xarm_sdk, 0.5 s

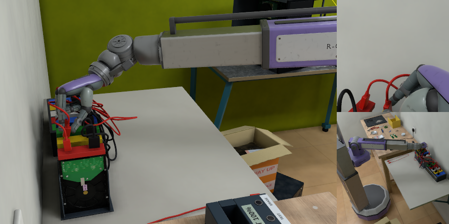R 724 -410 194, 37 40 -84, 93 -24 29, 0, tips 17 42 121, 16 66 123, 7 33 70, -8 29 64, -17 31 56. Base. Camera 992 348 604, -52 -74 -43, -82 57 2
arm.set_servo_cartesian([723.8, -409.6, 193.6, 161.0, -27.2, 84.5])
arm.set_gripper_position(0)
arm.move_thumb(16.6, 41.6, 121.4)
arm.move_index(15.6, 65.7, 122.7)
arm.move_middle(6.7, 32.8, 70.2)
arm.move_ring(-7.9, 28.6, 63.8)
arm.move_little(-16.9, 31.0, 56.2)
base.move(0.0, 0.0, 0.0)

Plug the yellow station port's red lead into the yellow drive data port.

arm.set_servo_cartesian([722.4, -407.3, 187.7, 161.0, -27.4, 84.7])
arm.move_thumb(17.7, 61.4, 112.4)
arm.move_index(18.4, 43.5, 116.7)
arm.move_middle(6.7, 33.0, 69.7)
arm.move_ring(-8.2, 28.8, 62.7)
arm.move_little(-16.8, 31.1, 57.7)
base.move(0.0, -0.1, 0.0)
